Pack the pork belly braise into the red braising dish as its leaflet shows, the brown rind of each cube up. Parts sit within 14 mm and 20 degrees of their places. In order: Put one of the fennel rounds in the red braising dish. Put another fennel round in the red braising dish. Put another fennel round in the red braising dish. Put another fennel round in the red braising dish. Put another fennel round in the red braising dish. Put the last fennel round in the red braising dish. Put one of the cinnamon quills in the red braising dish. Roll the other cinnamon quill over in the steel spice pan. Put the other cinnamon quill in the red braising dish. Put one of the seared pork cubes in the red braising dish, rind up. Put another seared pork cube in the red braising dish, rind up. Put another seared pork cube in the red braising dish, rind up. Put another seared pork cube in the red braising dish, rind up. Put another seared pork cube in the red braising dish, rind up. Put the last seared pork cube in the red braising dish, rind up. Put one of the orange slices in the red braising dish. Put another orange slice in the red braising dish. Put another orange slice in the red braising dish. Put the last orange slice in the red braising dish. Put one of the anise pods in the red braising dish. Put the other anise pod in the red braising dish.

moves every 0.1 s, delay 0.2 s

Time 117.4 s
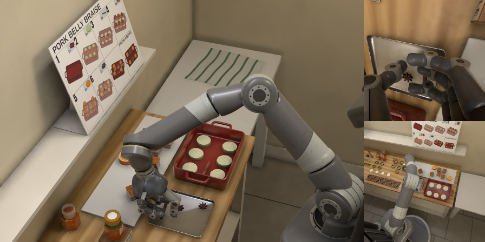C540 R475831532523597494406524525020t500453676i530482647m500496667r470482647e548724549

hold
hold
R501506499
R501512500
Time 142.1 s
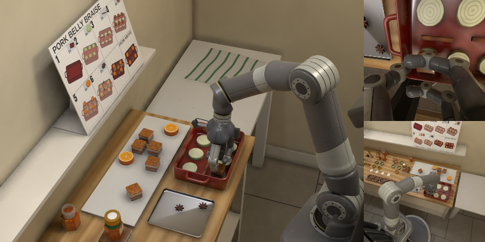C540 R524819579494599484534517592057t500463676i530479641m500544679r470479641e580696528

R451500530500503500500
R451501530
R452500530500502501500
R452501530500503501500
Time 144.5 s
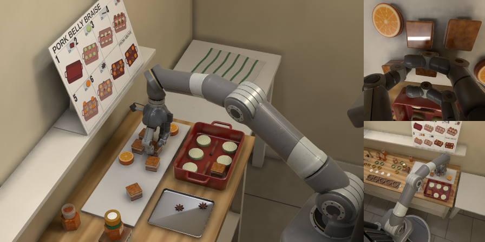C540 R468829609493599484541517590057t500463676i530479641m500544679r470479641e541735553

R500500500t500504500m500492499
Rm500496501
Rm500496501
Rm500496501
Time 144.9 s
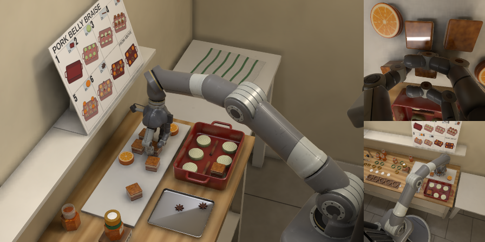C540 R468829609493599485541517590056t500464676i530479641m500543678r470479641e541735553

Rm500496501
Rm500496501
Rm500496501
Rm500496501
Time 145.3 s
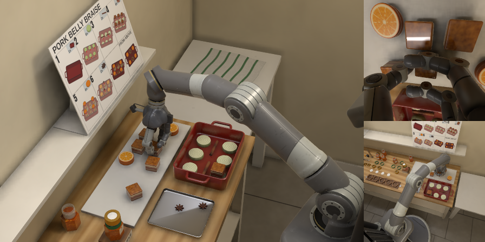C540 R468829609493599485541517590047t500467676i530479641m500537679r470479641e541735553

Rm500496501
Rm500496501
Rt500501500m500495500
Rt500502500m500495500
R500499500
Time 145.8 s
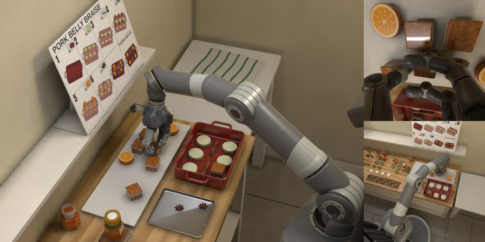C540 R468829609493599485541517590044t500467676i530479641m500534681r470479641e541735553

R501493499t500504500
R504486498t500504499
R511479496t500505499
R520474494
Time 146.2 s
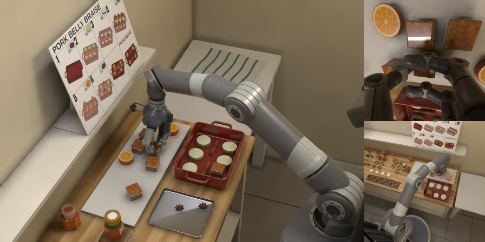C540 R468827609493599485541517590042t500467676i530479641m500533682r470479641e541734553

R530470490500499500500
R537471485500497500500
R538477477500496500500
R536486471499496499500
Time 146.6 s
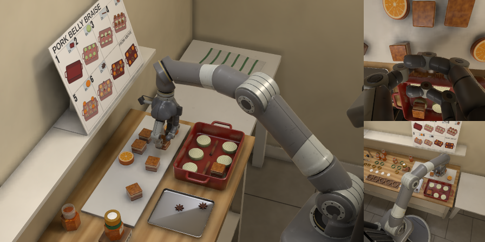C540 R478816605492599485540517590041t500469676i530479641m500534682r470479641e548723548

R534497469499497499500
R531506473500497499500
R524508480
R517507487499499499500
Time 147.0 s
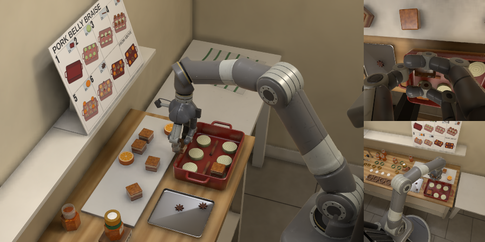C540 R494812592493599485535517592041t500469676i530479641m500534682r470479641e561708538

R509504494
hold
hold
hold
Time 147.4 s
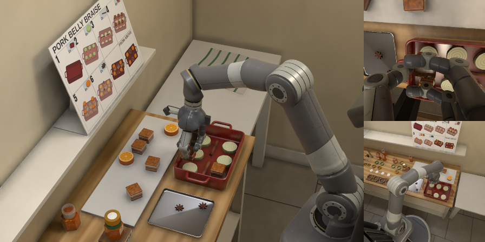C540 R500814588493599484534517593041t500469676i530479641m500534682r470479641e566704534

R500510500500500499500
R500520500500499499500
R499524500
R500522500
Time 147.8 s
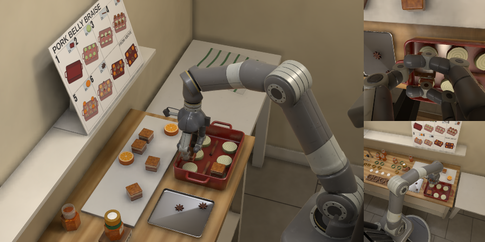C540 R500817588494599484534517593041t500469676i530479641m500534682r470479641e565704535

R501517500
R500513500
R500507499
hold
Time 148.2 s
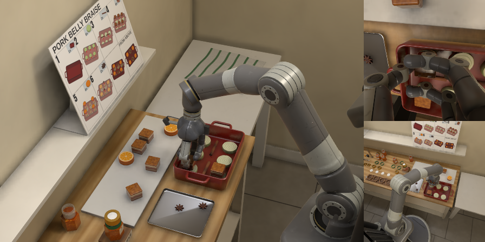C540 R500826588495599484533517593041t500469676i530479641m500534682r470479641e562707537

Rt500497500
hold
Rt500491500m500507500
R500500500t500491499
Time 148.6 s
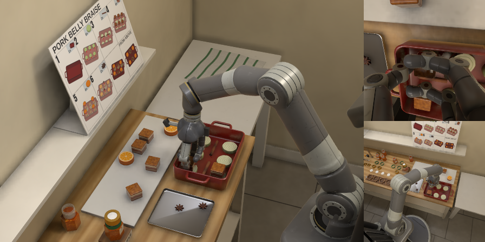C540 R500827588495599484533517593042t500467676i530479641m500533682r470479641e561707537

Rt500491499m500509501
Rt500498500m500505499
Rt500500501m500502499
Rt500504502m500500499
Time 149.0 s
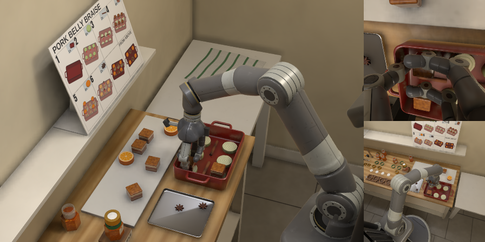C540 R500827588495599484533517593057t500461675i530479641m500541682r470479641e561707538

Rt500505502
Rt500506501
Rt500502500m500500499
Rt500499499m500502498
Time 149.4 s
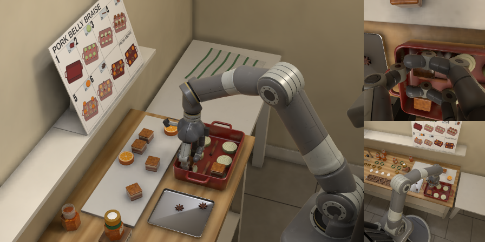C540 R500827587495599484533517593054t500464677i530479641m500541681r470479641e561707538

hold
Rt500498499m500501499
Rm500500499
R500499500
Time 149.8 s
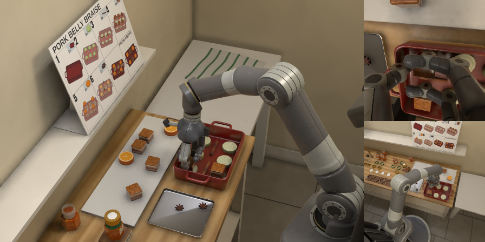C540 R500827588495599484533517593055t500464676i530479641m500543679r470479641e561707538

R500491500m500500499
R499482500
R492473498504500499500
R482470496508499497500
R467478493514498495500
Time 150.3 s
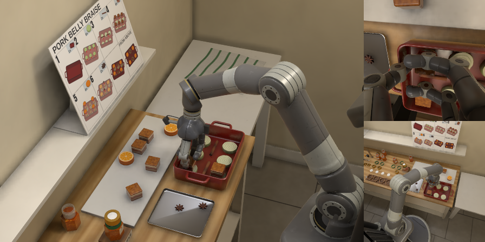C540 R499823588494599484533517593055t500464676i530479641m500542678r470479641e563706537

R456491491519497493500
R452499490520497493500
R456500491517498494500
R468501494512498496500
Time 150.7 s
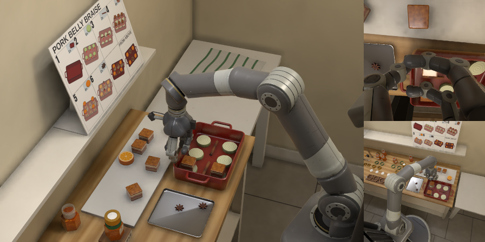C540 R487814586501600503531497595055t500463676i530479641m500542678r470479641e558707528

R478501496508499498500
R489500498
R497500499
hold
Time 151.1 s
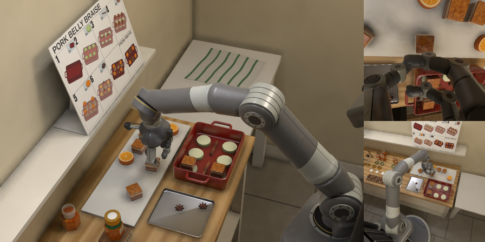C540 R472814583508597522528477593055t500463676i530479641m500542678r470479641e547713521

hold
R496506503501499500500
R493513506
R490521508500500501500
